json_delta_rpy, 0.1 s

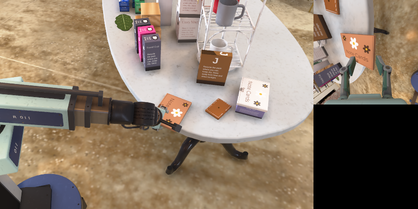R 641 25 48, 40 48 -78, -50 -60 -62, 55. Base. Camera 474 -583 834, 15 65 -74, 98 -22 1

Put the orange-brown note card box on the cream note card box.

{"arm": {"position": {"x": -3.3, "y": -3.8, "z": -1.5}, "rotation": {"roll": 2.9, "pitch": -2.5, "yaw": -0.3}}}
